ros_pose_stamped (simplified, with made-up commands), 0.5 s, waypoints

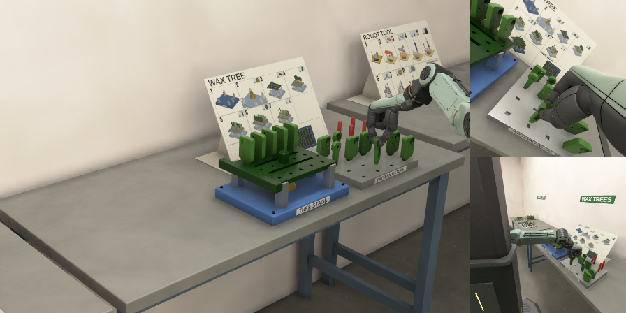R 102 -480 99, 6 -11 -99, 44 -89 13, 0, tips 20 47 148, 22 68 149, 8 53 81, -13 48 73. Base. Camera 1071 1332 863, -26 -89 -38, -96 28 2
pose: {position: {x: 0.1019, y: -0.4800, z: 0.0990}, orientation: {x: 0.972, y: 0.226, z: 0.015, w: 0.062}}
gripper: {position: 0.0000}
thumb: {thumb_x: 0.0197, thumb_y: 0.0474, thumb_z: 0.1476}
index: {index_x: 0.0220, index_y: 0.0682, index_z: 0.1494}
middle: {middle_x: 0.0082, middle_y: 0.0528, middle_z: 0.0814}
ring: {ring_x: -0.0135, ring_y: 0.0483, ring_z: 0.0728}
base: {forward: 0.0000, left: 0.0000, turn_left: 0.000}

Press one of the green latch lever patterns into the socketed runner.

pose: {position: {x: 0.1802, y: -0.4610, z: 0.1490}, orientation: {x: 0.919, y: 0.389, z: 0.025, w: 0.059}}
gripper: {position: 0.0004}
thumb: {thumb_x: 0.0208, thumb_y: 0.0546, thumb_z: 0.1454}
index: {index_x: 0.0229, index_y: 0.0595, index_z: 0.1463}
middle: {middle_x: 0.0082, middle_y: 0.0539, middle_z: 0.0755}
ring: {ring_x: -0.0135, ring_y: 0.0496, ring_z: 0.0689}
base: {forward: -0.0008, left: 0.0000, turn_left: 0.000}
